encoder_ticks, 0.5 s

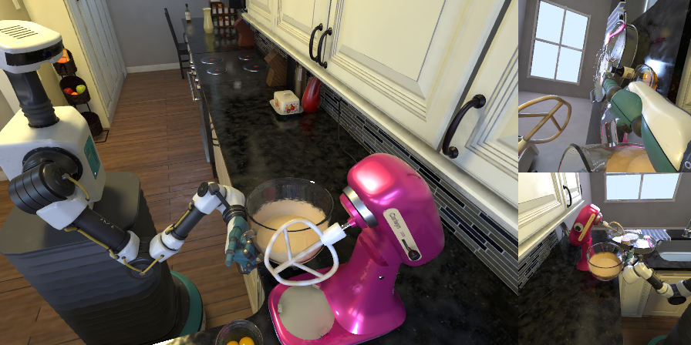R joints 25 5 115 98 91 -20, 489 -418 181, 58 -78 23, -68 -62 -38, 0, tips 54 100 78, 18 33 59, 4 41 55, -12 48 64, -30 57 74. Torso joints 325. Camera 381 -794 730, 21 76 -62, 96 -27 0
2333,2102,3355,3163,3088,1817,0,54,100,78,18,33,59,4,41,55,-12,48,64,-30,57,74,325

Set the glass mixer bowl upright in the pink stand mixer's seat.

2358,2229,3356,3305,3263,1927,0,55,100,78,22,42,57,5,44,53,-12,48,63,-30,54,72,326
